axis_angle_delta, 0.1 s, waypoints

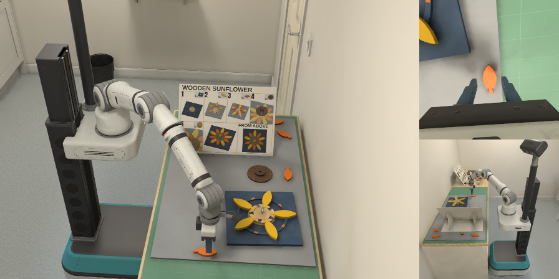R 504 -558 63, 0 1 -100, -3 -100 -1, 50. Base. Camera 550 -1638 1339, -4 79 -61, 100 6 1

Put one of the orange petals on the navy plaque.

position: -0.2 -0.1 -0.7; rotation: -0.83 0.52 -0.17 0.2
base: 0.0 0.0 0.0
